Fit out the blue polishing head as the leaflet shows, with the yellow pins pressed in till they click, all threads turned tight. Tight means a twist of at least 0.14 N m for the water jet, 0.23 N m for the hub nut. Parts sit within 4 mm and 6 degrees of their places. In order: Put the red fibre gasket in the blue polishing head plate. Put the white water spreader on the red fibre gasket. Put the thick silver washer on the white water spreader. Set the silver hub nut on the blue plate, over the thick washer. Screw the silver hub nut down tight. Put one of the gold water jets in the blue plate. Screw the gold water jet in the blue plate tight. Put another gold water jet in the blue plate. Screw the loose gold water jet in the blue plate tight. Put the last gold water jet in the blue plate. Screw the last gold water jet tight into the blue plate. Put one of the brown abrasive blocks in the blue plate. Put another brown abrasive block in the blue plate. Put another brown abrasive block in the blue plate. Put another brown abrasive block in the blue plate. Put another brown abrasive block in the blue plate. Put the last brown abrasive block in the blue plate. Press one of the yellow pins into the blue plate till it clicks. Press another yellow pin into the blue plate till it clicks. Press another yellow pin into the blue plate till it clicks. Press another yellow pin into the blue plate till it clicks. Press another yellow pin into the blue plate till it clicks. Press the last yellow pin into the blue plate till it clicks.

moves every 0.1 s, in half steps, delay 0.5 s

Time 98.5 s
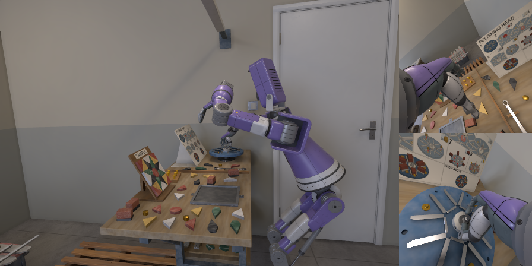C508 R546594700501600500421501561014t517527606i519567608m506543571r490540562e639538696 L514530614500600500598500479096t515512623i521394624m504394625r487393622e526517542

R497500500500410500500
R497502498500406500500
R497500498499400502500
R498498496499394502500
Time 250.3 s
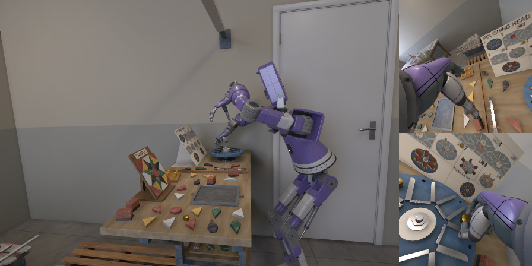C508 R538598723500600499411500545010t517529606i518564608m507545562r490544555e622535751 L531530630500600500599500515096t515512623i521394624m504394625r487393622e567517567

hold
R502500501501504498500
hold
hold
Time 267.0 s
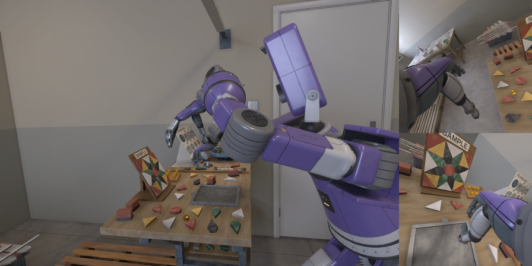C508 R496582529500600500431500572019t516523607i517571607m507543574r490540566e575536557 L488530437500600500599500514096t515512623i521394624m504394625r487393622e523517374

B509523500
B508521500
B507520500
B507519499
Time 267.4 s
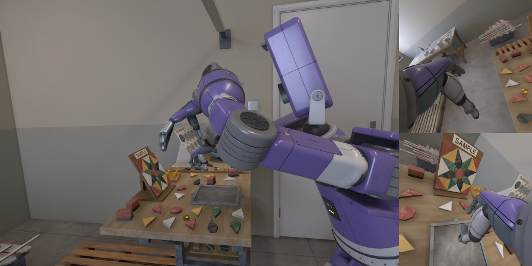C508 R493582517500600500431500572019t516523607i517571607m507543574r490540566e572536544 L485530424500600500599500514096t515512623i521394624m504394625r487393622e520517362

B506517499
B506515500
B505513500
B505512500
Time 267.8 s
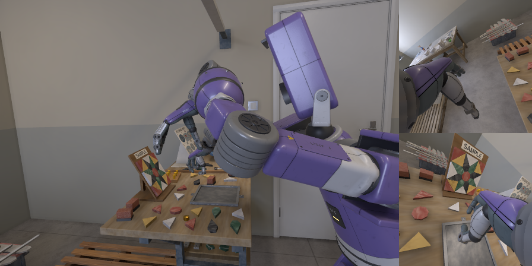C508 R491582508500600500431500572019t516523607i517571607m507543574r490540566e570536535 L483530415500600500599500514096t515512623i521394624m504394625r487393622e518517352

B504510500
B503508500
B502507500
B502505500
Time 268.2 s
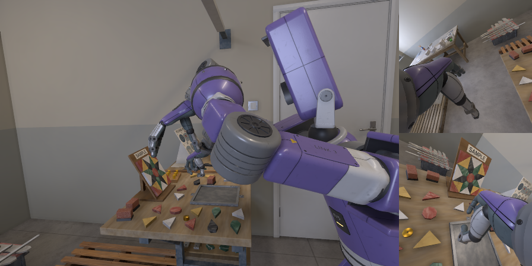C508 R490582501500600500431500572019t516523607i517571607m507543574r490540566e569536528 L481530408500600500599500513096t515512623i521394624m504394625r487393622e517517345

B501504500
hold
hold
hold
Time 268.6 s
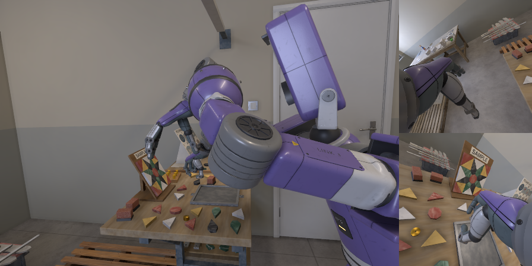C508 R489582497500600500431500572019t516523607i517571607m507543574r490540566e568536524 L480530404500600500599500513096t515512623i521394624m504394625r487393622e516517342

hold
hold
hold
hold
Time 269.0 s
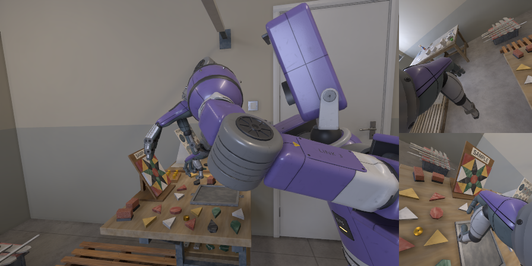C508 R489582496500600500431500572019t516523607i517571607m507543574r490540566e568536523 L480530403500600500599500513096t515512623i521394624m504394625r487393622e516517341

R496508488500516500500t501499499i500501500
R491518474500534500500i500502500
R484528460500552500500t500499500
R481532455503560500500
R486528458503552500500
R490522469500536500500e436510472
